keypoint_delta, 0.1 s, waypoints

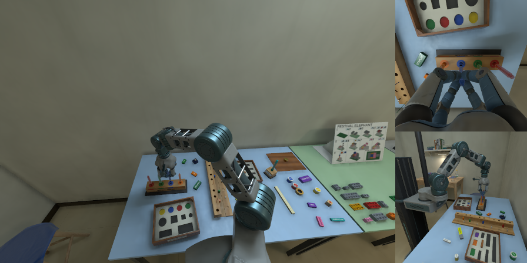R -168 660 455, 0 100 0, -76 0 65, 7, tips 0 -12 157, 13 0 157, 0 14 157, -12 0 157. Base. Camera 1570, 0 61 79, 100 0 0

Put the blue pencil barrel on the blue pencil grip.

R499512499494500505505500496t500512494i477502486m502476485r520502488 B499500500
